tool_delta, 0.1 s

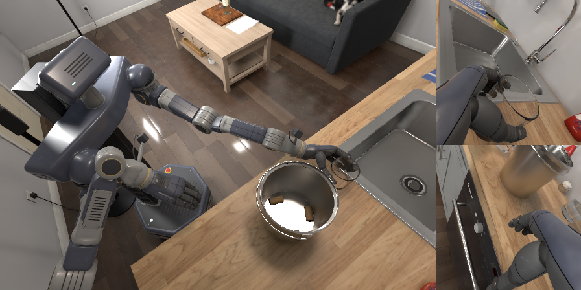R -203 628 248, 0 100 0, 98 0 -19, 96, tips 15 -12 123, 21 106 124, 4 106 125, -13 107 122, -28 104 102. L 307 668 302, 47 25 -85, -87 0 -49, 70, tips 15 -6 125, 21 -91 126, 4 -92 125, -12 -91 121, -28 -91 108. Camera 728, -11 83 55, 99 13 0

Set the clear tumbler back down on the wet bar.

R500500500500500500500 L500500500500500500503t500502500i500498500m500497500r500497500l501500500
